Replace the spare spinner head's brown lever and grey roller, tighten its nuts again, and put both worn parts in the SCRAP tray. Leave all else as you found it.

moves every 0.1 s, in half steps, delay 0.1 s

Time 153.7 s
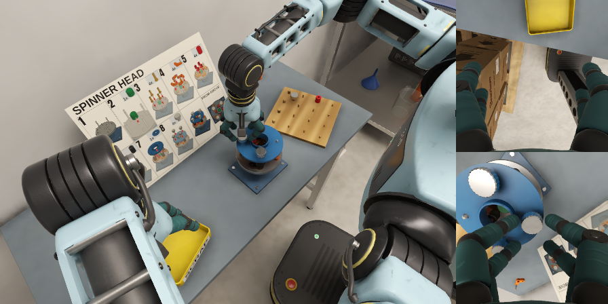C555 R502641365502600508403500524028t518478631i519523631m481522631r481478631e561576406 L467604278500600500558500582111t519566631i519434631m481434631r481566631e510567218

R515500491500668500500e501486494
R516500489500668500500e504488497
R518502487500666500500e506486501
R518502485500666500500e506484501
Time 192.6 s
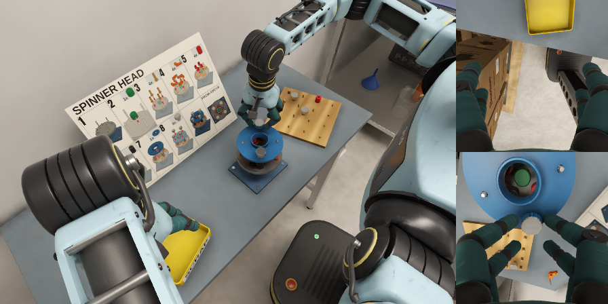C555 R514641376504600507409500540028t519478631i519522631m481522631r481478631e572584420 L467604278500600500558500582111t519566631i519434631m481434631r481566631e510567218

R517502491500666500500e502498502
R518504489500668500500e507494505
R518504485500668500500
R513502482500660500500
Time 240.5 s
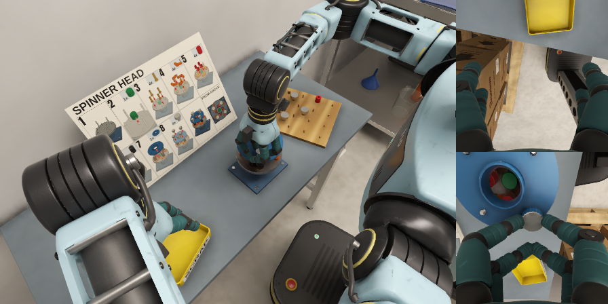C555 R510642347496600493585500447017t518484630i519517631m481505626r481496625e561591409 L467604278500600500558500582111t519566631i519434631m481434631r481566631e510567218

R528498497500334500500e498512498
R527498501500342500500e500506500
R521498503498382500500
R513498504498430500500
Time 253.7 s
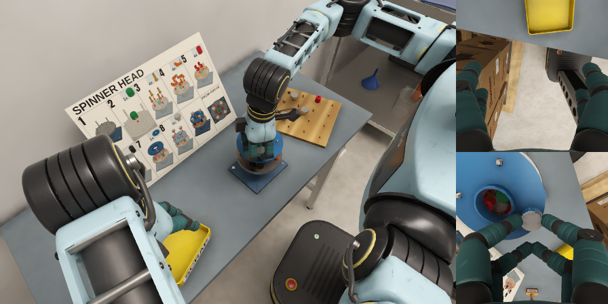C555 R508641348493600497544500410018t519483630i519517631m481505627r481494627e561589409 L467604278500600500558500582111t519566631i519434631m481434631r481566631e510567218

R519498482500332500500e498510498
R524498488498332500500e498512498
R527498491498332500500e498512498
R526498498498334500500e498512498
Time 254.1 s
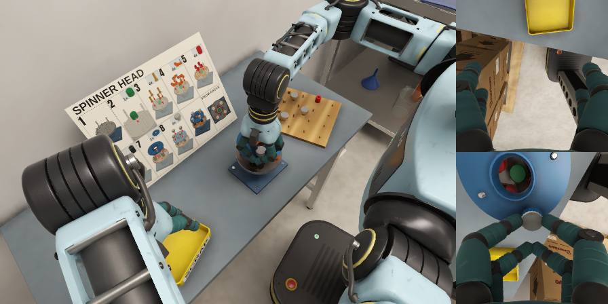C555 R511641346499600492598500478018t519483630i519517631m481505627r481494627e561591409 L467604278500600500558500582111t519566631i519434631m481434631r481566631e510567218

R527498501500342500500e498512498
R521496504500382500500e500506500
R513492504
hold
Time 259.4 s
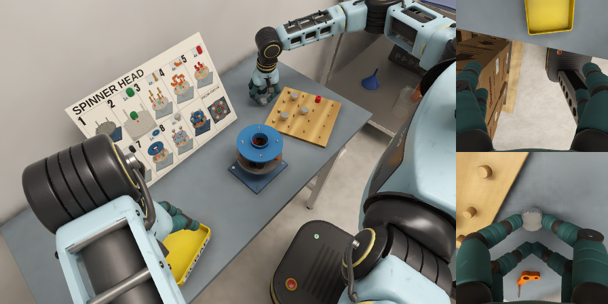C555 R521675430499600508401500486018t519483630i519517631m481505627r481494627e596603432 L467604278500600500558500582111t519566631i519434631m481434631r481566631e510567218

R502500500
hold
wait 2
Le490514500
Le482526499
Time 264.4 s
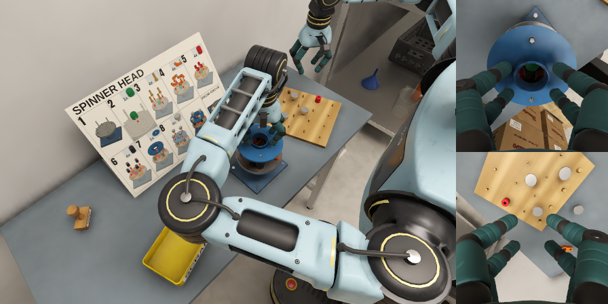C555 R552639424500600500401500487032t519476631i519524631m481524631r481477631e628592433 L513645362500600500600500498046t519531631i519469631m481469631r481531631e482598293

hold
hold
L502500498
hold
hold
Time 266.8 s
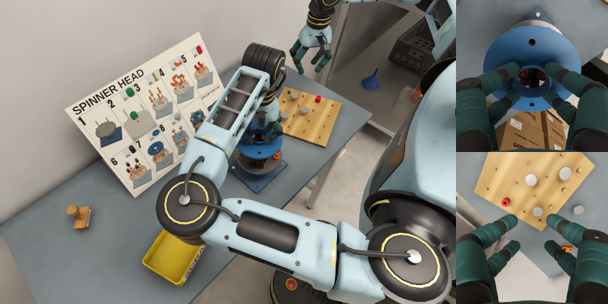C555 R552639424500600500401500487032t519476631i519524631m481524631r481477631e628592433 L510640360500600500600500500027t519521629i519478630m481479630r481522630e481596290

L393492433500472500500
L381516425500466500500
L381544425500464500500
L395576433500464500500
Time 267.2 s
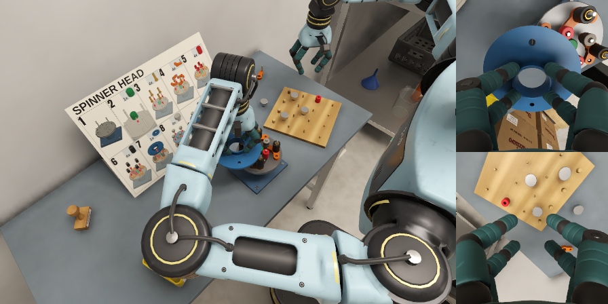C555 R552638424500600500401500487032t519476631i519524631m481524631r481477631e628592433 L493640350501600500599499516027t519521629i519478630m481479630r481522630e478597276

L411604440500464502500
L425620452498466502500
L438624458498468502500
L454606467500474502500
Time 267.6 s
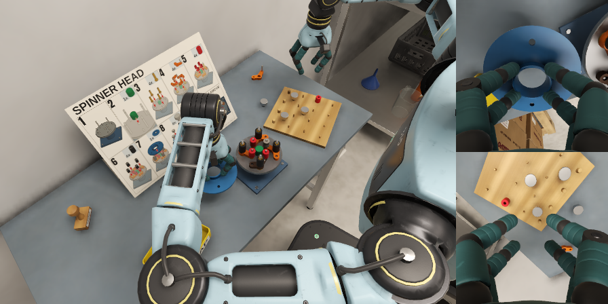C555 R552638424500600500401500487032t519476631i519524631m481524631r481477631e628592433 L479657342500600500594500535027t519521629i519478630m481479630r481521630e478603266

L470582477500480502500
L483548487
hold
L499508496500498500500
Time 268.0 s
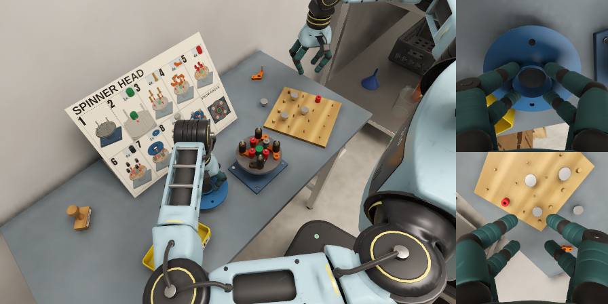C555 R552638424500600500401500487032t519476631i519524631m481524631r481477631e628592433 L475668340500600500590500543027t519521629i519478630m481479630r481522630e479607263

hold
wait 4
L502496500
L502496502
hold
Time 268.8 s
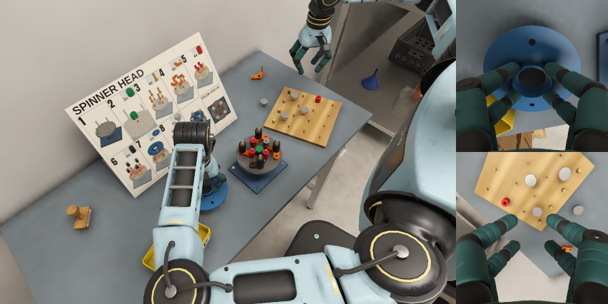C555 R552638424500600500401500487032t519476631i519524631m481524631r481477631e628592433 L475668340500600500590500543027t519521629i519478630m481479630r481522630e479607263

hold
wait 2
L500506498
L500516498
L500536498
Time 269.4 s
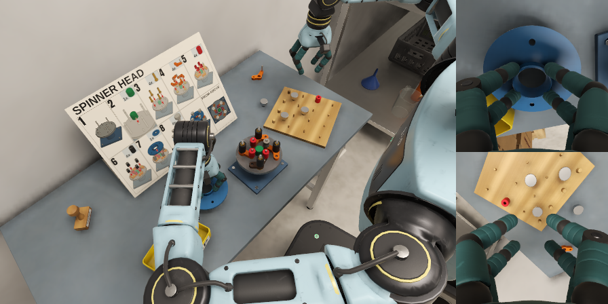C555 R552638424500600500401500487032t519476631i519524631m481524631r481477631e628592433 L475668340500600500590500543027t519521629i519478630m481479630r481522630e479608264

L500550498
L502550498
L502538498
hold
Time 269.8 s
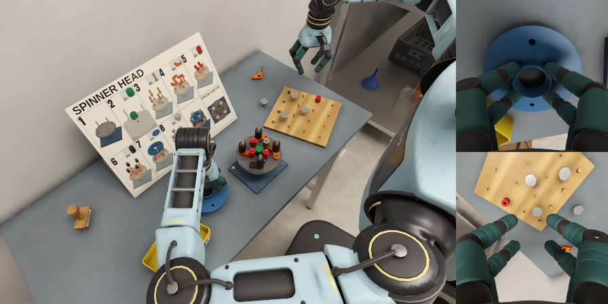C555 R552638424500600500401500487032t519476631i519524631m481524631r481477631e628592433 L475675340500600500590500543027t519521629i519478630m481479630r481522630e480610264

L502510498
hold
hold
hold
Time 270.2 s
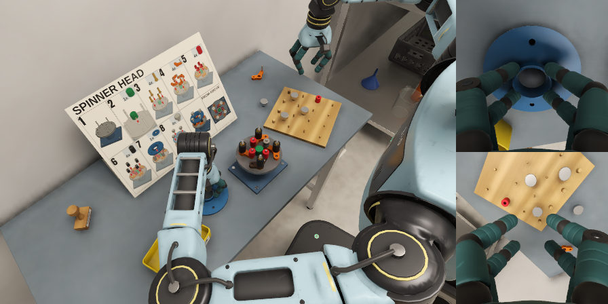C555 R552638424500600500401500487032t519476631i519524631m481524631r481477631e628592433 L475677340500600500590500543027t519521629i519478630m481479630r481522630e480611264

Lt499484494i501527488m501527488r501473488
Lt500494498i500510497m500510497r500490497
Lt500501500i500499500m500499500r500501500
Lt500503500i500497500m500497500r500503500
Lt500505500i500495500m500495500r500505500
Lt500507501i500493501m500493501r500507501
Lt500507501i500492501m500492501r500507501
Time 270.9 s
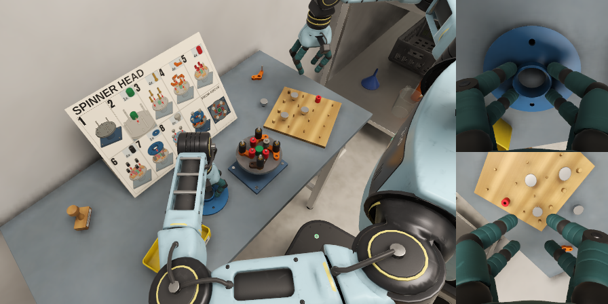C555 R552638424500600500401500487032t519476631i519524631m481524631r481477631e628592433 L475677340500600500590500543037t519527630i519474630m481474630r481527630e480611264

Lt499504501i500494501m500494501r500505501
L500494498i500495501r500504501
L500488498m500497500
L500474498i500499500m500499500
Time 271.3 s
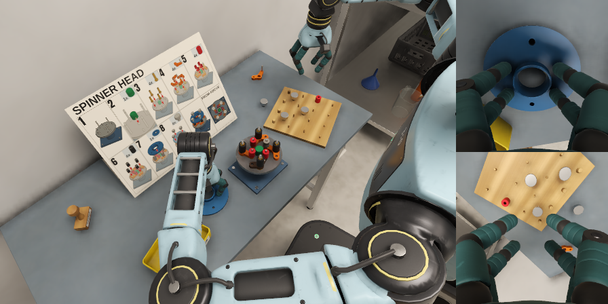C555 R552639424500600500401500487032t519476631i519524631m481524631r481477631e628592433 L475677340500600500590500543047t518531631i519468631m481468631r481532631e480611264

L502462498i500501500m500501500r500500499
L502458498m500501500r500499500
L502462500
L502474500i500501500
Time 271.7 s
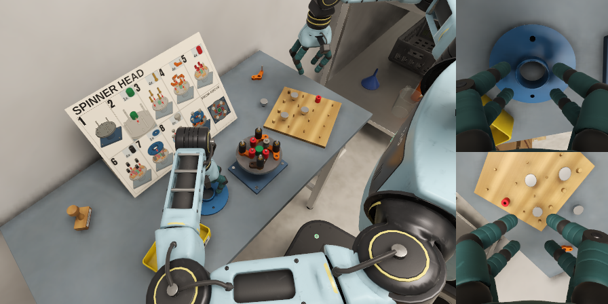C555 R552638424500600500401500487032t519476631i519524631m481524631r481477631e628592433 L475672340500600500590500543047t518531631i519468631m481468631r481532631e480609264

hold
L502494498
hold
hold
hold
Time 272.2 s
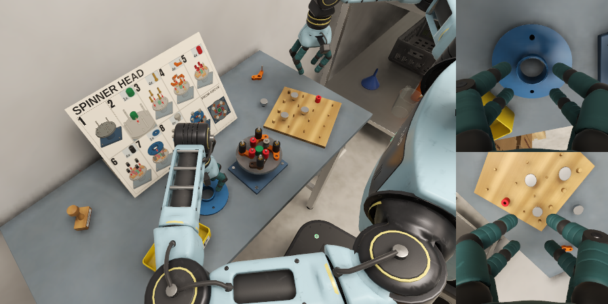C555 R552638424500600500401500487032t519476631i519524631m481524631r481477631e628592433 L475669340500600500590500543046t518531631i519468631m481468631r481531631e479608263

L508486501500504500500t500496501i500505500m500505500r500495500
L518470501500508500500
L538442506500518500500t500495500i500505500m500505500r500494500
L556418509500526500500t500495500i500505500m500505500r500494500
L577400511500534500500t500495500i500506500m500505500e493460516
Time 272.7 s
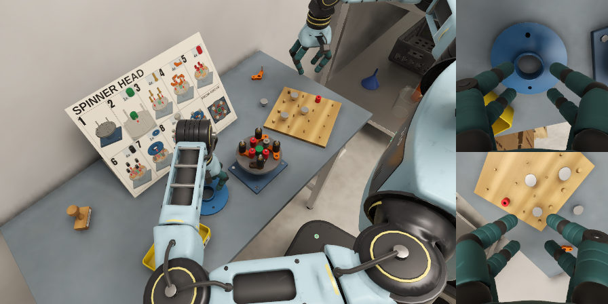C555 R552638424500600500401500487032t519476631i519524631m481524631r481477631e628592433 L478664340500600500592500538037t518527631i519473631m481473631r481526631e479606264

L590392513500540500500t500497499i500504499m500504499r500496499
L602396515500542500500t500489497i500517495m500517495r500483495
L610404515500542500500t500495499i500507498m500507498r500492498
L616420516500540498500t500488497i500518494m500517495r500482494
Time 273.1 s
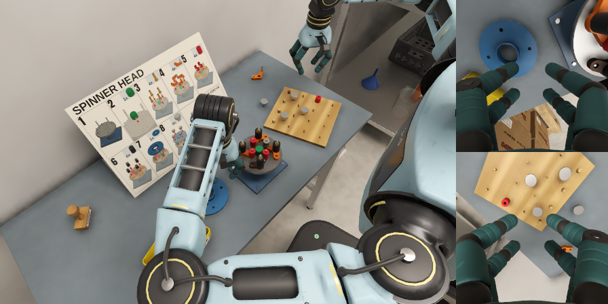C555 R552638424500600500401500487032t519476631i519524631m481524631r481477631e628592433 L489650342499600500598501521026t518521630i519479630m481479630r481520631e478601266

L615438517500538498500t500505501i500493502m500493502r500508502
L598456514500532498500t500506502m500492503
L575472511500524498500
L545486504
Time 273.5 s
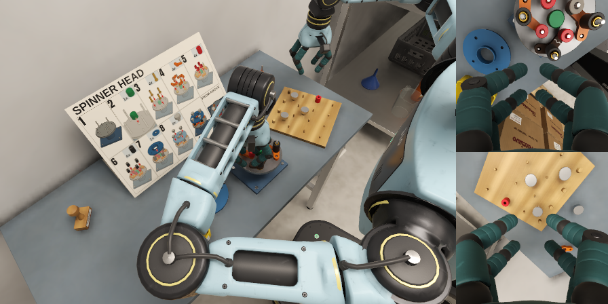C555 R552639424500600500401500487032t519476631i519524631m481524631r481477631e628592433 L508639345499600501600501499022t518520631i519482630m481481630r481518630e478596276

L523494502
hold
hold
hold
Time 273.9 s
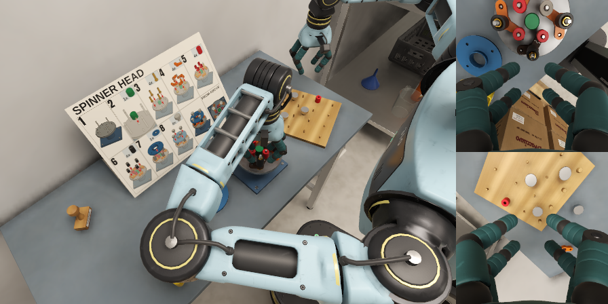C555 R552639424500600500401500487032t519476631i519524631m481524631r481477631e628592433 L512638346500600500600500495027t518522631i519478631m481478631r481522631e478596278

L502504498
L502512498
L502528498
L502546498
L501562496
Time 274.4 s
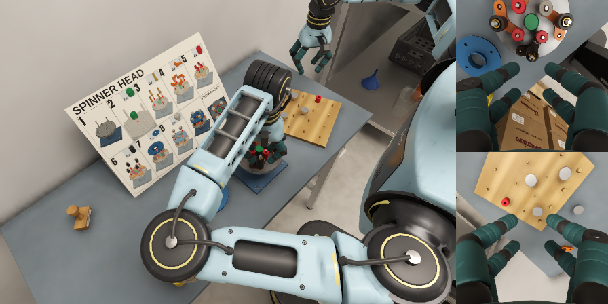C555 R552639424500600500401500487032t519476631i519524631m481524631r481477631e628592433 L512640346500600500600500495027t518522631i519478631m481478631r481522631e478598278

L501568496
L501558496
L502540498
L502522498
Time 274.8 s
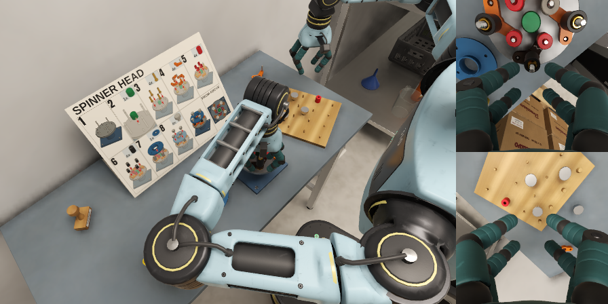C555 R552638424500600500401500487032t519476631i519524631m481524631r481477631e628592433 L512650346500600500600500495027t518522631i519478631m481478631r481522631e479602277

hold
hold
hold
hold
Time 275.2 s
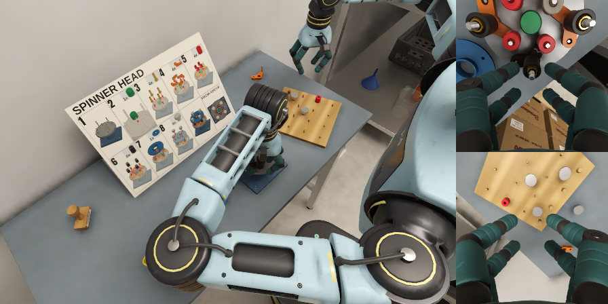C555 R552639424500600500401500487032t519476631i519524631m481524631r481477631e628592433 L512652346500600500600500495027t518522631i519478631m481478631r481522631e479602277

Lt500494500i500504500m500505500r500495500
hold
Li500504500m500506500
Lt500495500i500504500m500506500r500495500
Li500504500m500505500r500495500
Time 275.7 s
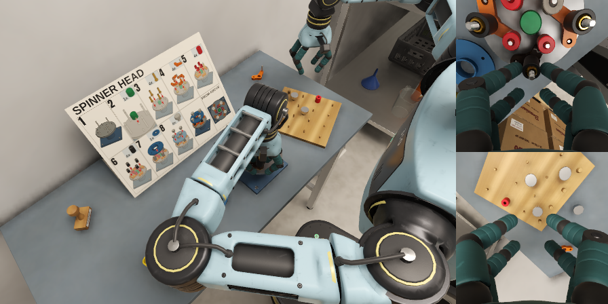C555 R552639424500600500401500487032t519476631i519524631m481524631r481477631e628592433 L512652346500600500600500495018t518516631i519482631m481484631r481517631e479602277

Lt500499499i500500501m500501499r500498500
Lt500495497i500507497m500507497r500494497
Lt500490496i500515494m500513494r500488495
Lt500487495i500520491m500518492r500484492
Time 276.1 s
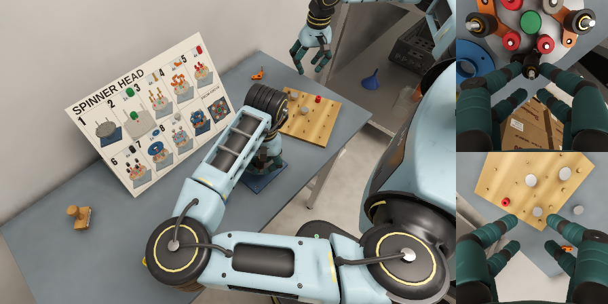C555 R552639424500600500401500487032t519476631i519524631m481524631r481477631e628592433 L512652346500600500600500495015t518514630i519483631m481490629r481511629e479602277

L500498498r500487494
L500494498t500488495i500519492
L500486498
L500472498
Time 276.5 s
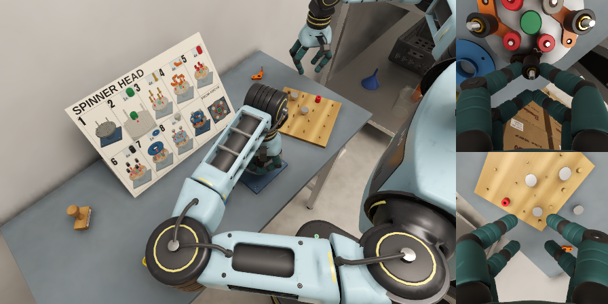C555 R552639424500600500401500487032t519476631i519524631m481524631r481477631e628592433 L512651346500600500600500495013t518513630i519484630m481495627r481507627e479602277

L502456498
L502440498
L500430498
L493430495500496500500
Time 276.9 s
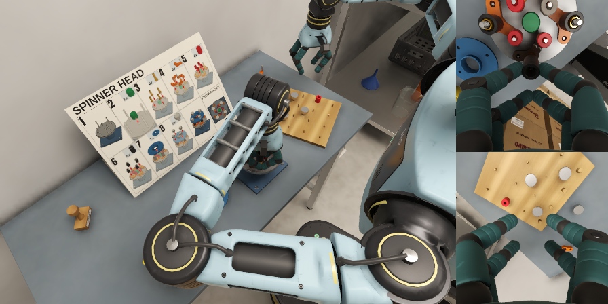C555 R552639424500600500401500487032t519476631i519524631m481524631r481477631e628592433 L512645346500600501600500495013t518513630i519484630m481495627r481507627e478600277

L480440491500492500500
L455468484498480500500
L427498476500468500500
L399530469500456500500
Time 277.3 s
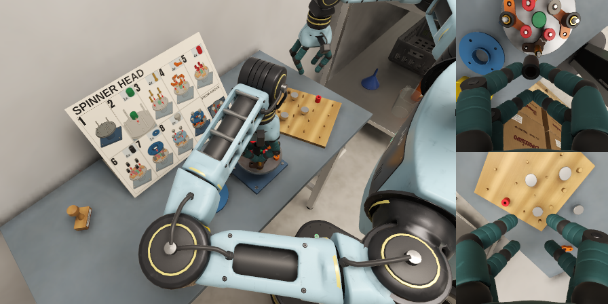C555 R552639424500600500401500487032t519476631i519524631m481524631r481477631e628592433 L507637344500600500600500503013t518513630i519484630m481495627r481507627e478596275

L378552464500446500500
L367564460500442500500
L363568459498440502500
L361568459498440502500
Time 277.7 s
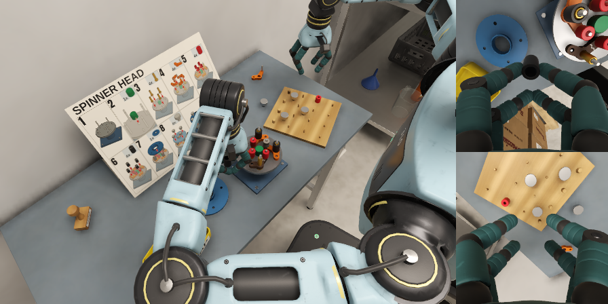C555 R552638424500600500401500487032t519476631i519524631m481524631r481477631e628592433 L490644340501600500596499528013t518513630i519484630m481495627r481507627e478599266

L361570461498440502500
L360570463500438502500
L362570463500438502500
L364568465501440504500e502510498
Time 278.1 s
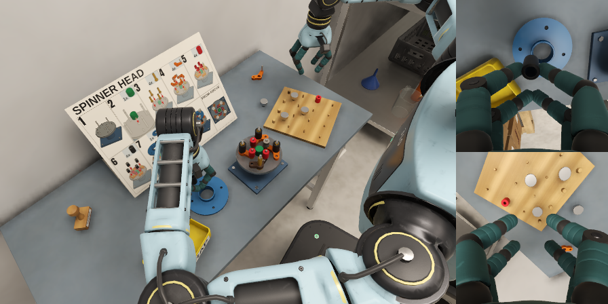C555 R552638424500600500401500487032t519476631i519524631m481524631r481477631e628592433 L468655335501600500582499557013t518513630i519484630m481495627r481507627e479602259

L373564467501444504500e500512510
L396552471501456504500
L423538479501466504500
L455524487
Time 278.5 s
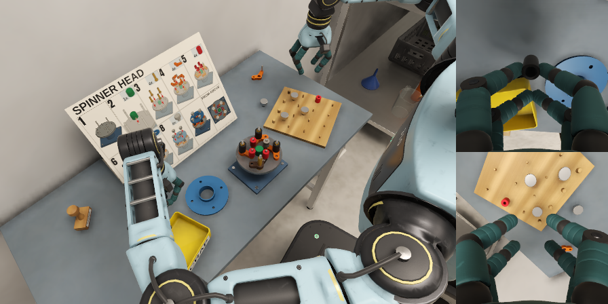C555 R552638424500600500401500487032t519476631i519524631m481524631r481477631e628592433 L448665330501600500561499579013t518513630i519484630m481495627r481507627e479605260

hold
hold
hold
hold
L500506500
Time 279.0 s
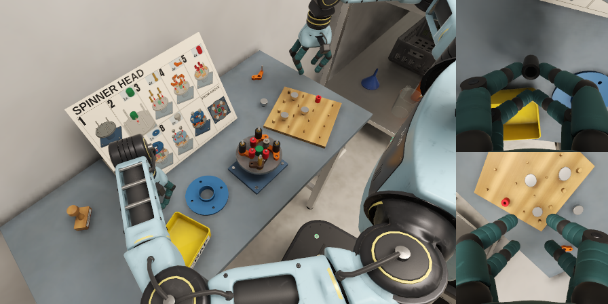C555 R552638424500600500401500487032t519476631i519524631m481524631r481477631e628592433 L445667329500600500558500582013t518513630i519484630m481495627r481507627e479605261

L500516500
L500534500
L500546500
L502546500
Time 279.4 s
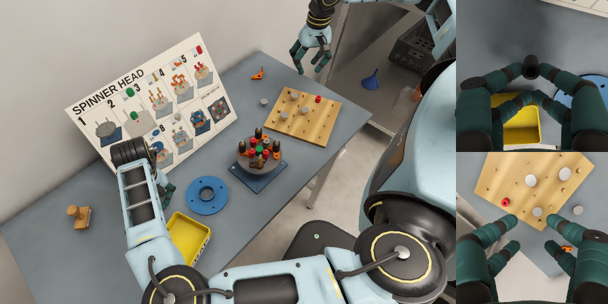C555 R552638424500600500401500487032t519476631i519524631m481524631r481477631e628592433 L445671330500600500558500582013t518513630i519484630m481495627r481507627e479607261

L502536500t500489496i500520492
L502520500
hold
hold
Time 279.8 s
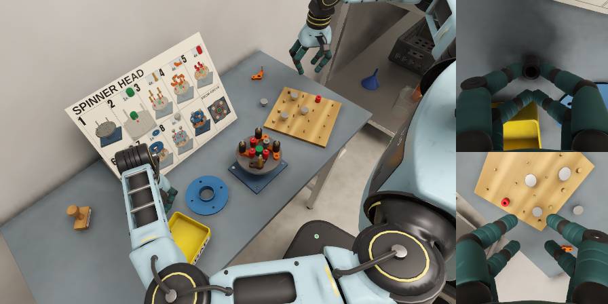C555 R552638424500600500401500487032t519476631i519524631m481524631r481477631e628592433 L445675330500600500558500582013t518514631i519484630m481495627r481507627e479608262

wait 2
Lt500494498i500510496m500505498r500495498
L502500498500498500500t500499500i500499500m500501500r500501500
Lt500502500i500498500m500498500r500502500
Lt500504500i500496500m500496500r500504500
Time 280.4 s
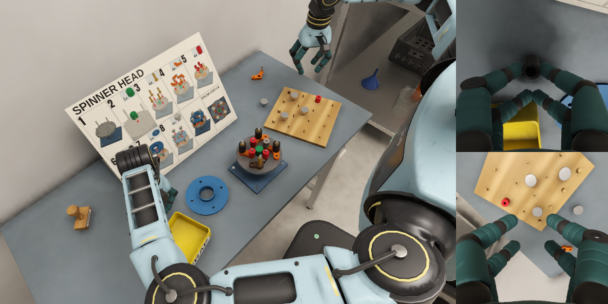C555 R552638424500600500401500487032t519476631i519524631m481524631r481477631e628592433 L445676330500600500557500582016t518515631i519482631m481494628r481508628e480608262

L502500500500500500500t500507500i500494500m500490501r500508501
Lt500507500i500494500m500488502r500510502
L502498500t500504500i500498500m500489503r500510503
Lm500492502r500507502
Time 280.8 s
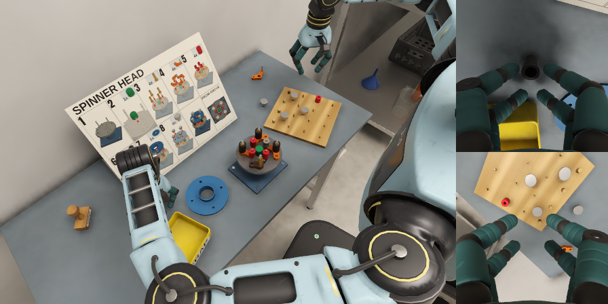C555 R552638424500600500401500487032t519476631i519524631m481524631r481477631e628592433 L445676330500600500557500582029t518522631i519477631m481484629r481517629e480608262

L502492498
L502486498m500497501r500503501
L502472498
L502462500
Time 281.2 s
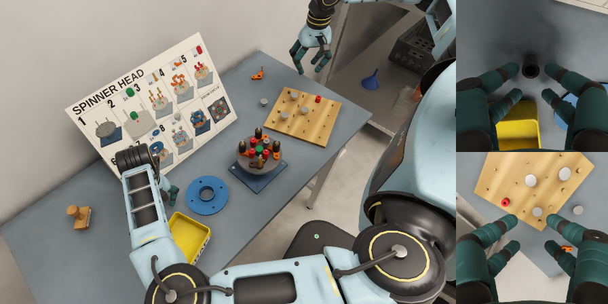C555 R552638424500600500401500487032t519476631i519524631m481524631r481477631e628592433 L445674330500600500557500582028t518522631i519478631m481479631r481521631e479608262

L502458500m500499500
L500462500
L500472498m500499500
hold
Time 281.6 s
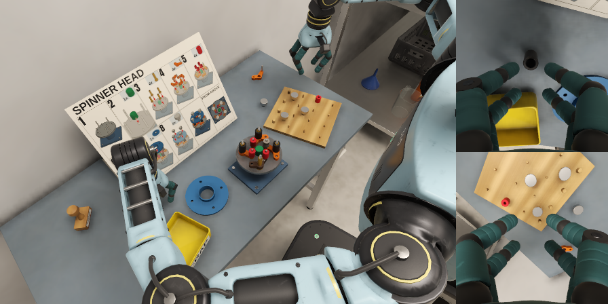C555 R552638424500600500401500487032t519476631i519524631m481524631r481477631e628592433 L445668330500600500557500582028t518522631i519478631m481478631r481522631e479606261

hold
L502498500
hold
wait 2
L517488503502506502500r500499500
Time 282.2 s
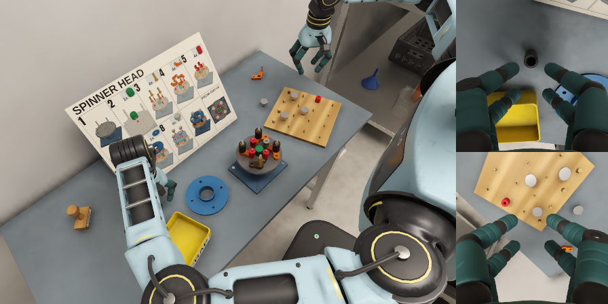C555 R552638424500600500401500487032t519476631i519524631m481524631r481477631e628592433 L445668330500600500557500582028t518522631i519478631m481478631r481522631e479606261

L534476510505512505500t500496499i500506498m500506498r500494498
L565456523508524511500t500498500i500502500m500502500r500498500
L593442535513532516500t500496499i500506498m500507498r500493498
L617432545517540517500t500501501i500498501m500499501r500501501
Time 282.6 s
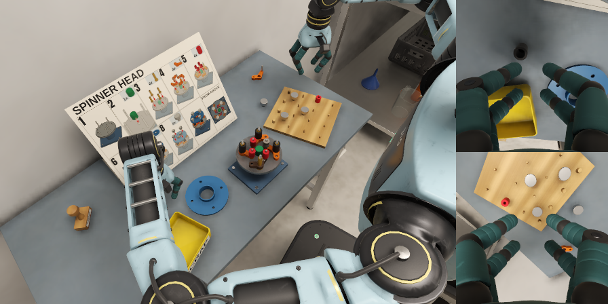C555 R552638424500600500401500487032t519476631i519524631m481524631r481477631e628592433 L452663333495600504565500576022t518519630i519481630m481481630r481518630e479604258

L630426549520544519500i500499501r500502501
L637424551521548517500
L637422553523548516500
L639424555525548514500r500501500
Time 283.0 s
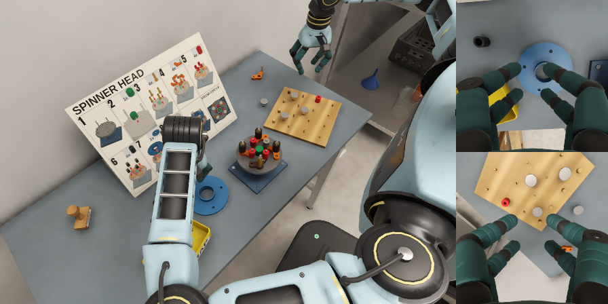C555 R552638424500600500401500487032t519476631i519524631m481524631r481477631e628592433 L472651341487598517581501558024t518520631i519480631m481481631r481520631e480602255

L640428557525548514500
L642438559526550512500e494486534
L644448560526550510500e492490546
L644462560528548507500e493496554
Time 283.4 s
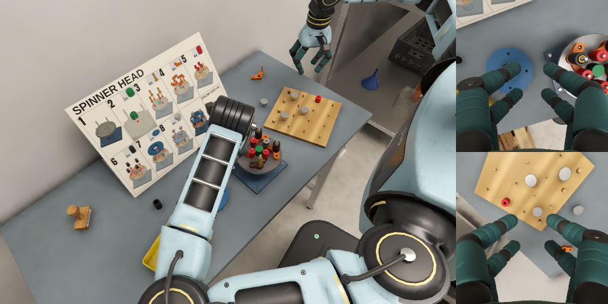C555 R552638424500600500401500487032t519476631i519524631m481524631r481477631e628591433 L494641350487593533593501536024t518520631i519480631m481480631r481520631e479599259

L638474559525546506500e492504558
L614484549523538504500
L588490538516528501500
L555494523512518500500
